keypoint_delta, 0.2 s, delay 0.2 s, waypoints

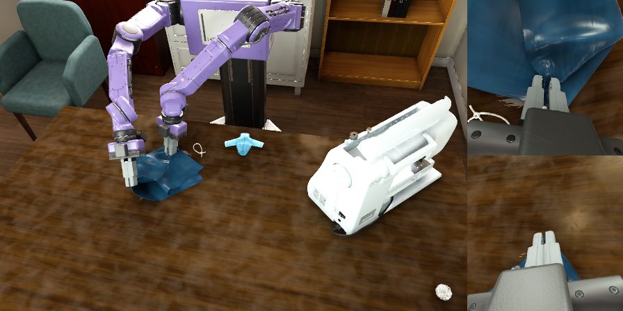R -361 820 657, 8 70 -71, -99 13 3, 4. L -281 897 856, -20 96 -19, -82 -6 58, 10. Camera 923, -5 74 67, 100 7 0

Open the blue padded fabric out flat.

R501501500503499500494500500 L506487501483499512515502489
